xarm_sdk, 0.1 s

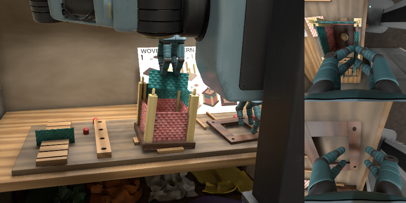R 350 -114 69, 2 0 -100, -98 -19 -2, 46, tips 19 -31 131, 19 31 131, -19 31 131, -19 -31 131. L 320 161 256, 0 1 -100, -100 -6 0, 0, tips 18 6 130, 19 -8 131, -19 -9 130, -19 5 130. Base. Camera -502 333 414, 95 -14 -28, -15 -99 0
right.set_servo_cartesian([349.6, -114.0, 68.8, -178.7, -0.1, -79.2])
right.set_gripper_position(346)
right.move_thumb(18.6, -30.6, 130.9)
right.move_index(18.6, 31.1, 131.0)
right.move_middle(-18.6, 31.1, 131.0)
right.move_ring(-18.6, -31.1, 131.0)
left.set_servo_cartesian([320.0, 161.1, 255.7, -179.8, 0.7, -86.3])
left.set_gripper_position(0)
left.move_thumb(18.2, 6.3, 130.3)
left.move_index(18.6, -7.6, 130.8)
left.move_middle(-18.6, -8.7, 130.4)
left.move_ring(-18.6, 5.4, 129.9)
base.move(0.0, 0.0, 0.0)

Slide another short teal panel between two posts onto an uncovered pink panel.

right.set_servo_cartesian([349.9, -113.8, 68.8, -178.7, -0.1, -79.2])
right.move_thumb(18.6, -31.2, 130.9)
right.move_index(18.6, 31.4, 131.1)
right.move_middle(-18.6, 31.5, 131.1)
right.move_ring(-18.6, -31.5, 131.1)
left.set_servo_cartesian([319.7, 160.7, 255.3, -179.9, -0.1, -86.3])
left.move_thumb(18.3, -5.5, 124.2)
left.move_index(18.6, 13.1, 118.5)
left.move_middle(-18.6, 13.2, 118.3)
left.move_ring(-18.6, -14.9, 119.1)
